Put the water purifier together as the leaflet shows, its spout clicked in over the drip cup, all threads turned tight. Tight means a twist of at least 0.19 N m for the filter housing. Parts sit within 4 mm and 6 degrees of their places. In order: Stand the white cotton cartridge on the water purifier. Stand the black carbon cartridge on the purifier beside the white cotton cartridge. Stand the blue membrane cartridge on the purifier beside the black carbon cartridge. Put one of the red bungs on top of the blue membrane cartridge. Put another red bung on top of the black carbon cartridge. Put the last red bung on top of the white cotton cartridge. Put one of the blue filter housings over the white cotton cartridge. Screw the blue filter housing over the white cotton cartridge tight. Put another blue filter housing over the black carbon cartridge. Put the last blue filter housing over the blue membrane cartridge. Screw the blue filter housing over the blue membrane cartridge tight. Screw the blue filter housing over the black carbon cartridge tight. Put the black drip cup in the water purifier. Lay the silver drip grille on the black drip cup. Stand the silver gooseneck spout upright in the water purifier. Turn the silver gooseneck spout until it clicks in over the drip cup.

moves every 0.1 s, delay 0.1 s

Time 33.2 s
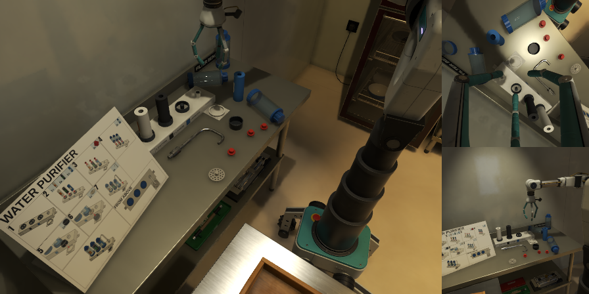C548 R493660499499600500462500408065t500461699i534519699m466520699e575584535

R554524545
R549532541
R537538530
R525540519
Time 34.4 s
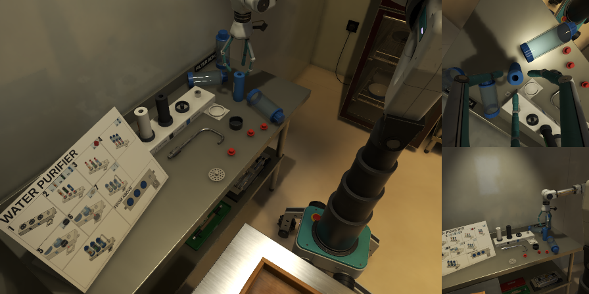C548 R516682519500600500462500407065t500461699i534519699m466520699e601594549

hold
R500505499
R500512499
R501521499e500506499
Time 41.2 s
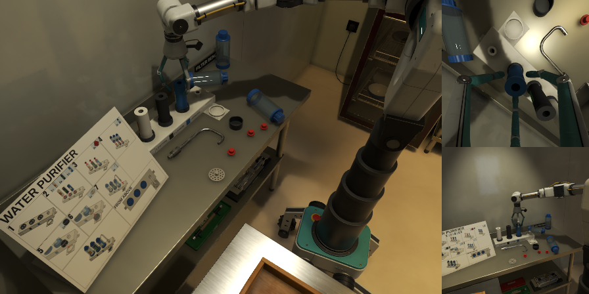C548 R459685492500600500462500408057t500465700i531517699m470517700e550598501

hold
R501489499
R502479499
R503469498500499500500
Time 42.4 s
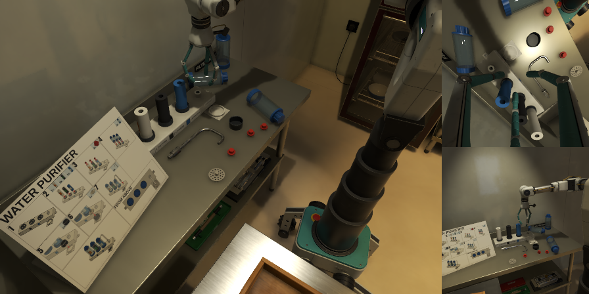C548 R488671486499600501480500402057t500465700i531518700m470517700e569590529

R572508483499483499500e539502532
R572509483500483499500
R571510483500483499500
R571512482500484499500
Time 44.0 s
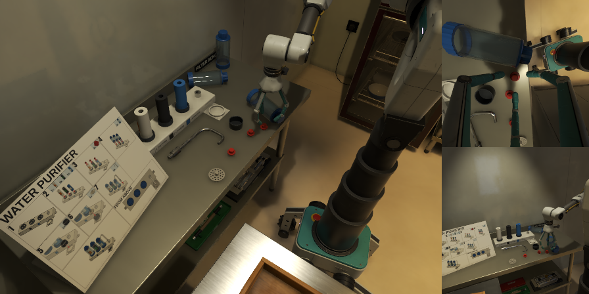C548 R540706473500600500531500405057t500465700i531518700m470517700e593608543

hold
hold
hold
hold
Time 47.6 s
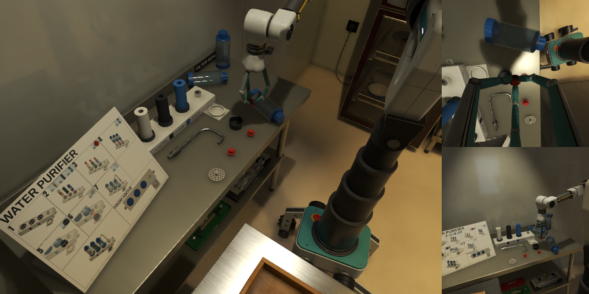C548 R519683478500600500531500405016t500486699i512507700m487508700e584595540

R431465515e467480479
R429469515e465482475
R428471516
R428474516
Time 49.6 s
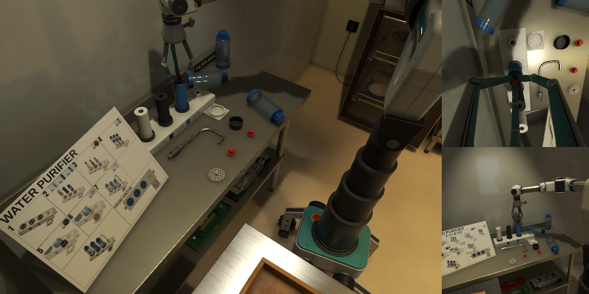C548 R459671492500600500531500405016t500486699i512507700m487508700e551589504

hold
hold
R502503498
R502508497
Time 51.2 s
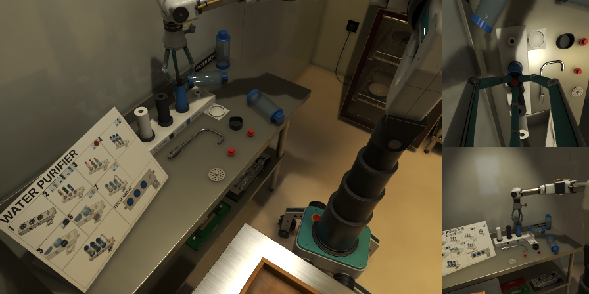C548 R459676491499600500531500405016t500485698i512507699m487507699e550593503

R502501498
hold
hold
R502501499
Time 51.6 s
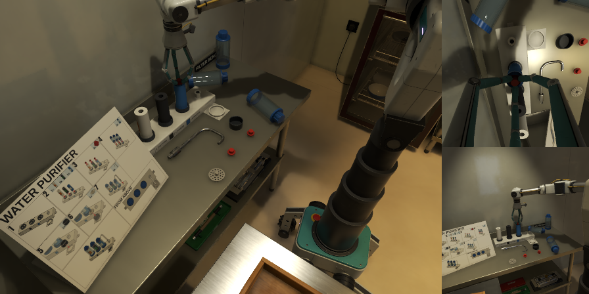C548 R459676491500600500531500405016t500485698i512507699m487507699e550593503

hold
hold
Rt500513496i481489493m519490493
Rt500505498i492495497m509495497
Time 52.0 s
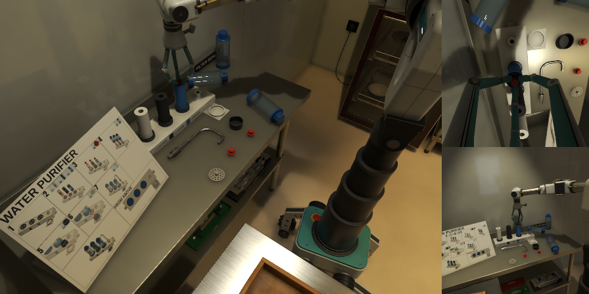C548 R459676491500600500531500405016t500485698i512507699m487507699e550593503

Rt500495500i504502500m497502500
Rt500491501i508505501m493504501
Rt500491501i509506501m492506501
Rt500493501m493505501
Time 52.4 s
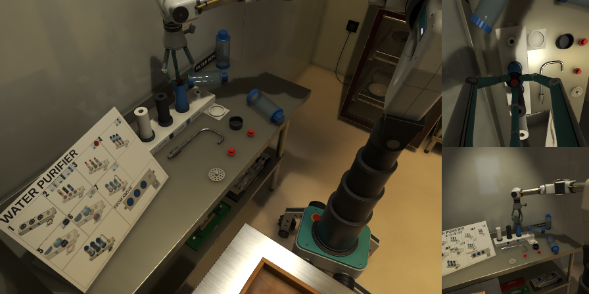C548 R459676491500600500531500405027t500479699i517510699m483509699e551593503

Rt500498501
Rt500501500i500500501
R501497498t500500499i501500500m496502501
R502488498t500499500e499492500
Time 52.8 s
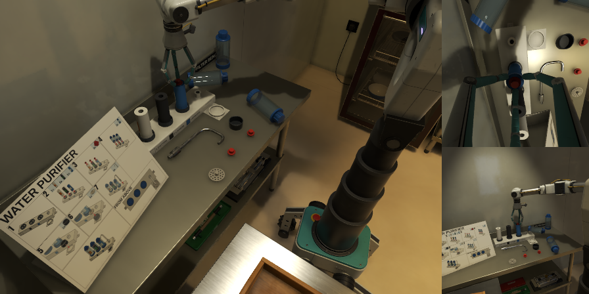C548 R459676491500600500531500405036t500476700i521512700m479512699e551593504

R506480497500501500500e502487507
R516477493m501499500
R531482487500502500500m502499500
R548493479500502500500
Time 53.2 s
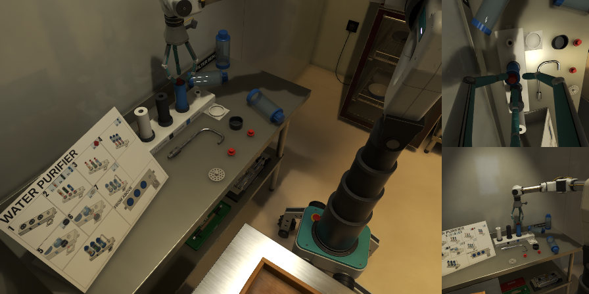C548 R462671490500600500530500405039t500474700i522512699m476514700e552589507

R561502474500504500500e534500546
R569510470500504500500e534503542
R572515469500505499500e533505536
R571518469499505499500e532510531
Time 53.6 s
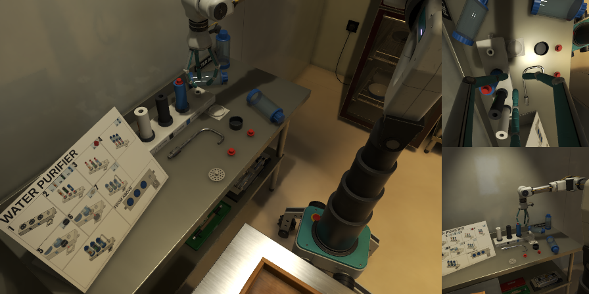C548 R483672482499600501525501403038t500474700i522512699m477513700e563588523

R570523469499505499500e528512525
R569527470499505499500
R566532471500505499500
R561540473500505499500
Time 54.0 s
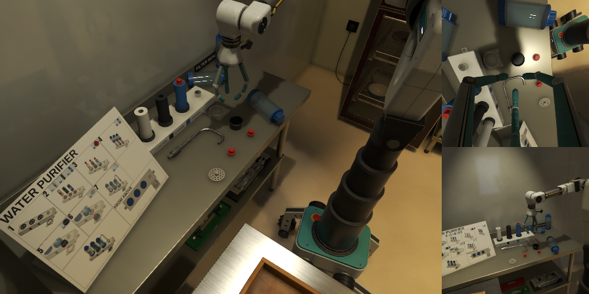C548 R508680472499600501519501402038t500474700i522512699m477513700e573592533

R553546476499504499500
R539549483499503499500
R524546489
R511537495500502500500
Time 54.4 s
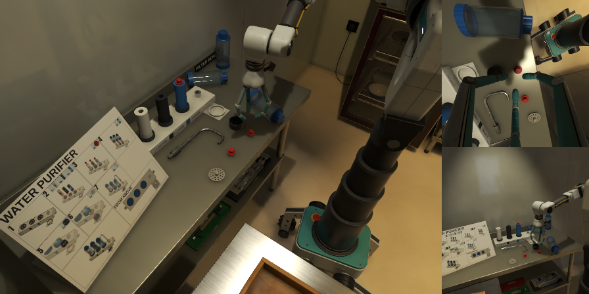C548 R525696465500600500514500401038t500474700i522512699m477513700e579602536

R504527497
R501514498
hold
R500500499
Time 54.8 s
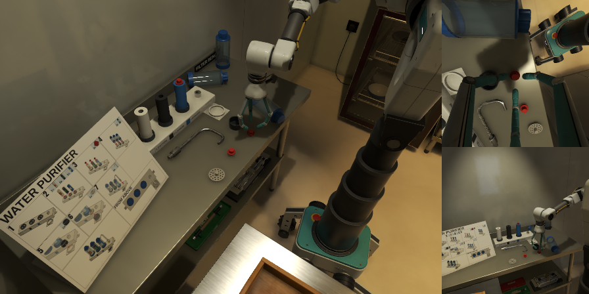C548 R527706464500600500513500401038t500474700i522512699m477513700e580609534

hold
hold
hold
hold
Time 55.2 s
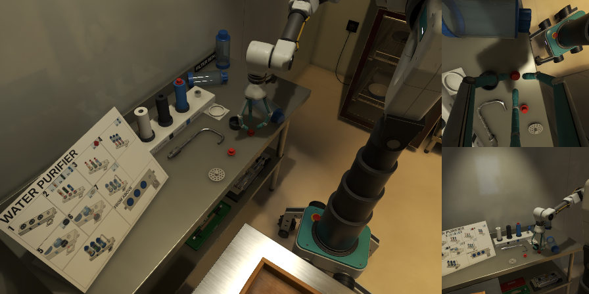C548 R527706464500600500513500401038t500474700i522512699m477513700e580609534

R500507499500499500500
R500516499e499506497
R500522499e499508496
R499522499
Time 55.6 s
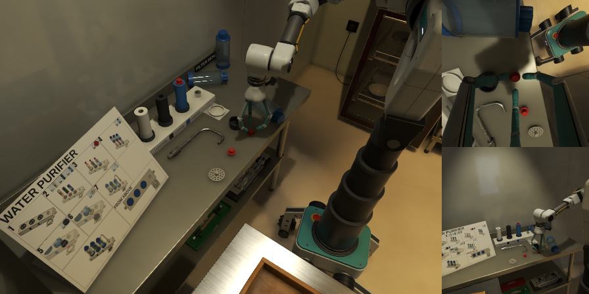C548 R526710464500600500514500401038t500474700i522512699m477513700e580611533

R500515499
R501507499
hold
hold
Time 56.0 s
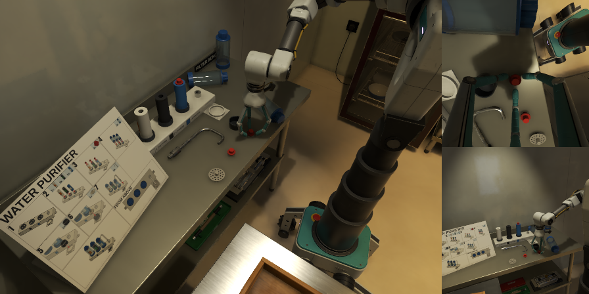C548 R526714464500600500514500401038t500474700i522512699m477513700e580612533

Rt500503500i498499500m503498500
Rt500509500i493496500m508495500
Rt500513500i490494500m511493500
Rt500512500i490494500m511494500
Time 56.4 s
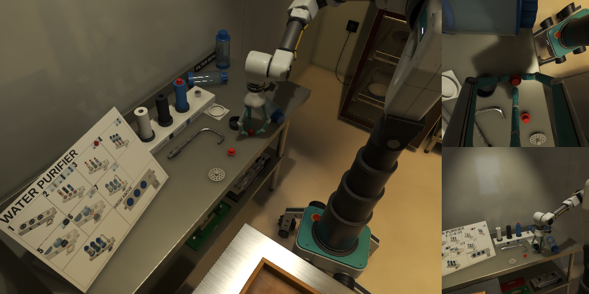C548 R526714464500600500514500401026t500481700i518510699m483510700e580612533

Rt500503499i497498499m505498498
Rt500508497i489494496m511494495
Rt500514494i481490492m519489491
Rt500517494i478488491m522487491
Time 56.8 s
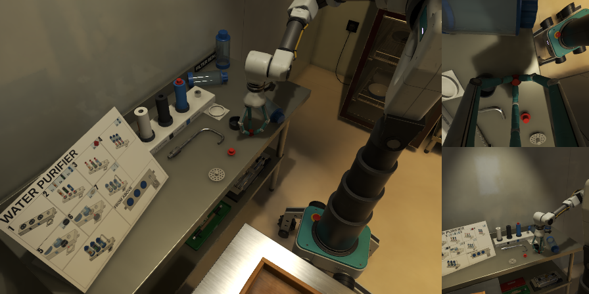C548 R526714464500600500514500401016t500487699i514508700m487507700e580612533

R500498499
R500489499
R500478499m522487490
R501464499
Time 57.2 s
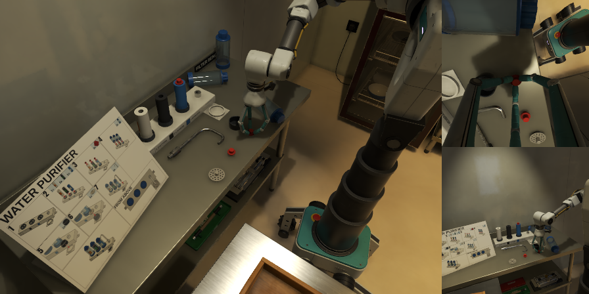C548 R526712465500600500514500401016t500487699i514508700m487507700e580612533

R501456499
R501459499
R501469498
R501483498
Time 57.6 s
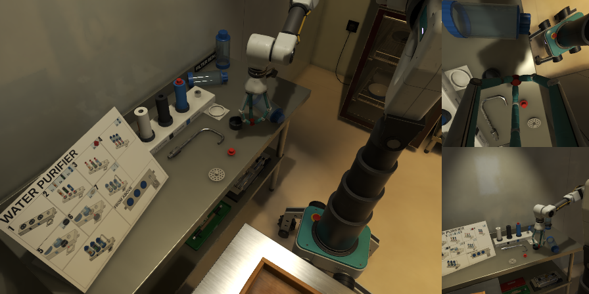C548 R526699465499600500514500401016t500487699i514508700m487507700e580606535

hold
hold
hold
hold
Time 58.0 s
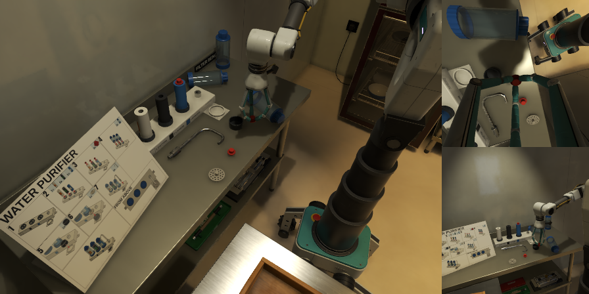C548 R526696464500600500514500401016t500487699i514508700m487507700e580603536

hold
R500500499
hold
hold
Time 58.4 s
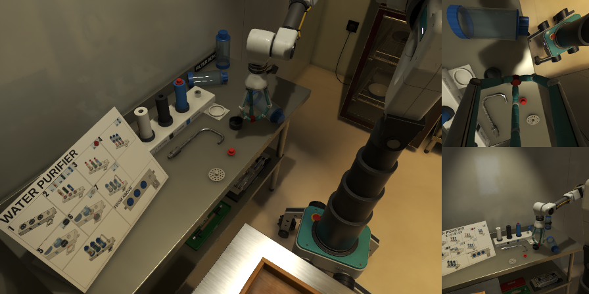C548 R526696464500600500514500401016t500487699i514508700m487507700e580604536

hold
B501500501
B507506511
R500499499 B517518527
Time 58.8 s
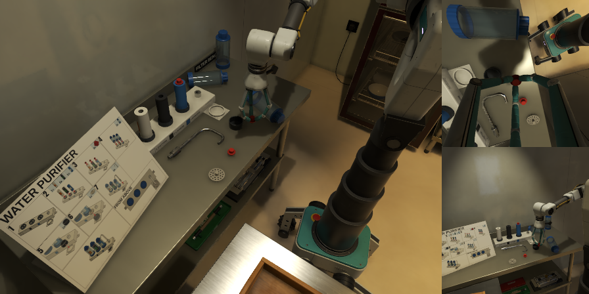C548 R526696464500600500514500401016t500487699i514508700m487507700e580604536

B526529542
R495500494501500499500 B531535549
B529532546
B522523534
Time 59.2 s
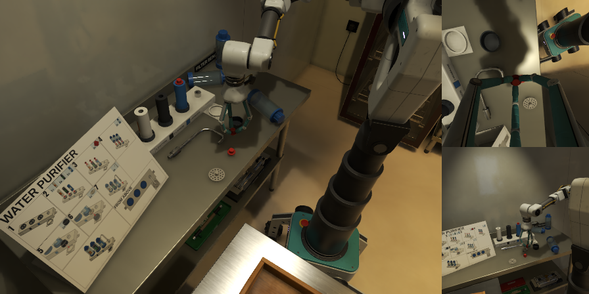C548 R505697445500600500526500404016t500487699i514508700m487507700e553604523

B510509516
hold
hold
hold
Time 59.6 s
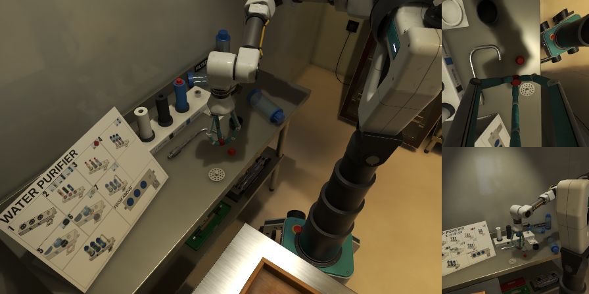C548 R499696437500600500530500405016t500487699i514508700m487507700e540603518

hold
hold
hold
hold
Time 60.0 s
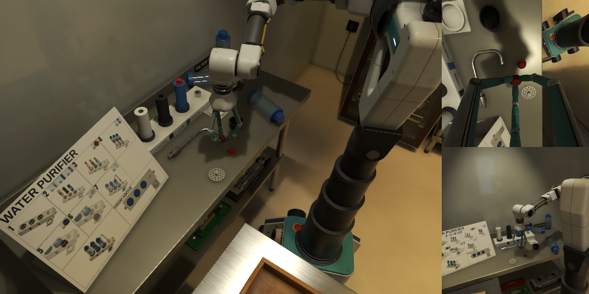C548 R499696439500600500530500405016t500487699i514508700m487507700e540604518

hold
hold
hold
R500492500
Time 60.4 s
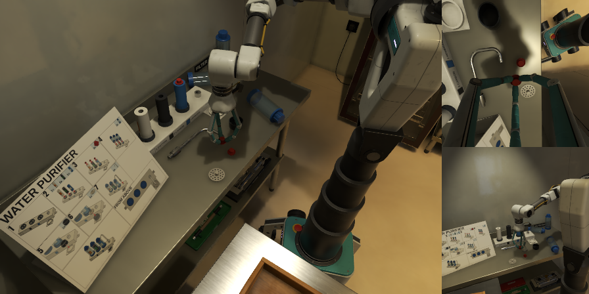C548 R499696437500600500530500405016t500487699i514508700m487507700e540604516

R498483500
R492469504
R485459509
R472453518
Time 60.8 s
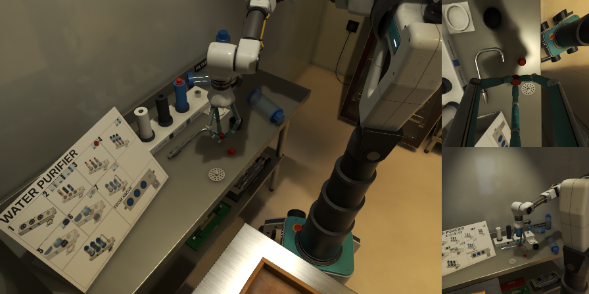C548 R497690439500600500530500405016t500487699i514508700m487507700e540601517

R462454525
R453459531
R448465533e497477500
R446471535
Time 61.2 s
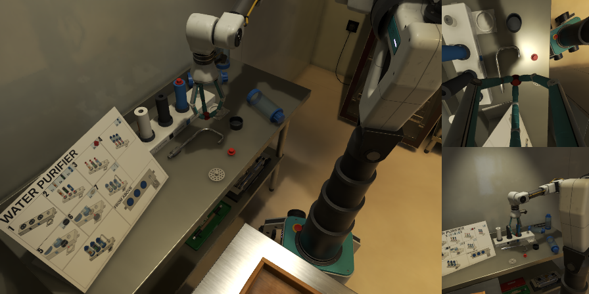C548 R483675448500600500530500405016t500487699i514508700m487507700e540592519

R444475536
R443478537
R443481536
R446487535e485495482
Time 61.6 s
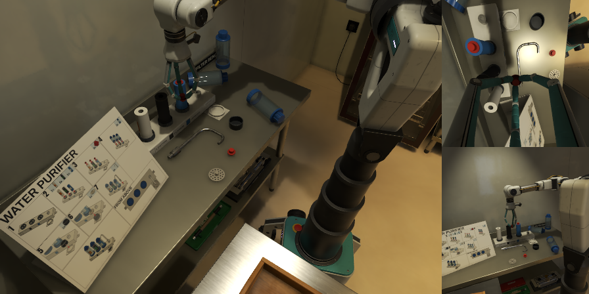C548 R463666461500600500530499405016t500487699i514508700m487507700e537586516

R451494531e483497479
R463504524
R477513515
R490517507
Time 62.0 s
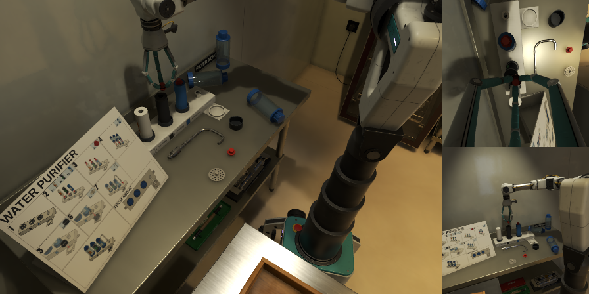C548 R446665471501600499530499405016t500487699i514508700m487507700e531585509

R497515502
R500509499
hold
hold
